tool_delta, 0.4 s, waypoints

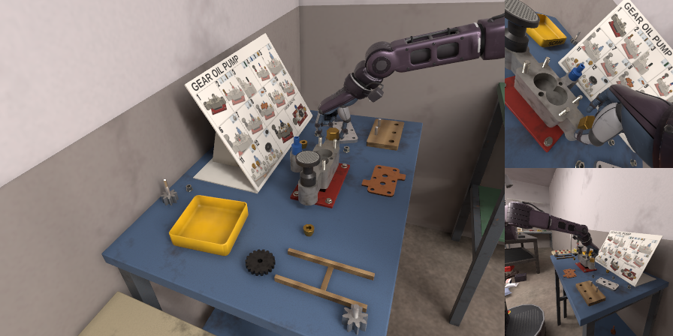R 155 425 731, 1 100 0, -97 1 26, 22, tips 13 16 104, 13 63 105, 5 37 62, -8 34 55, -18 32 50. Base. Camera 518, -6 57 82, 100 10 0

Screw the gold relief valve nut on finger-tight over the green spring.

R487499500499499432503t500498500i500501500m500499499r500501499l500500500 B500500500
